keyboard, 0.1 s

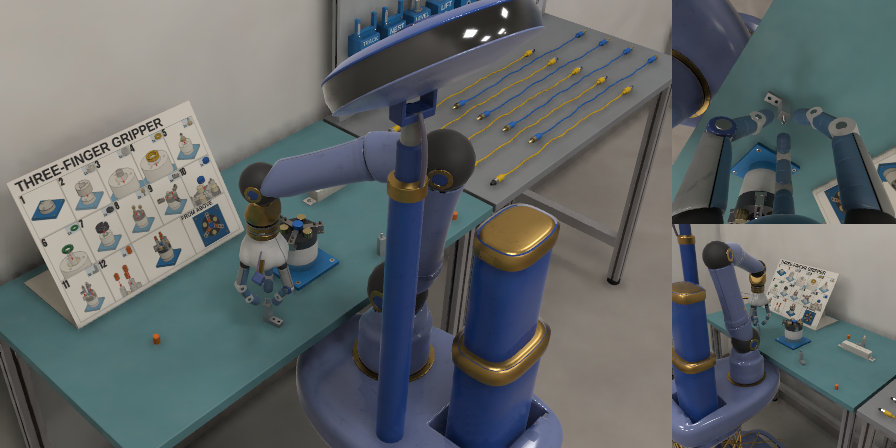R -120 1102 1228, 0 100 0, -84 0 54, 27, tips 0 -21 147, 18 11 147, -19 11 147. Base. Camera 1170, 1 61 80, 100 -1 0

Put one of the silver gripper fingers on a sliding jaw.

> a1 f6 s1
